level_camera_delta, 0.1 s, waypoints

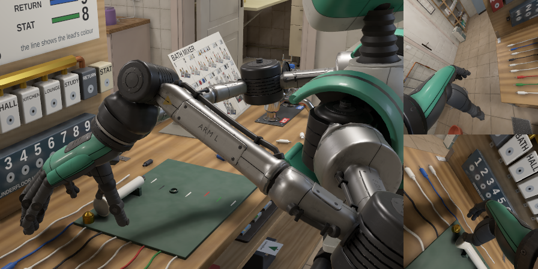R -261 563 1089, -8 98 19, -99 -11 13, 40, tips 15 19 125, 23 74 126, 6 74 125, -10 40 66, -22 39 60. L -169 375 649, -1 100 0, 100 1 -1, 96, tips 15 12 123, 21 -106 124, 4 -106 125, -13 -107 122, -28 -104 102. Base. Camera 648, 0 36 93, 100 0 0

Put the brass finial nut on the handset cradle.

R499510501500500500501t500500500i500500500m500500500r500500500l501500500 L500500500 B500500500
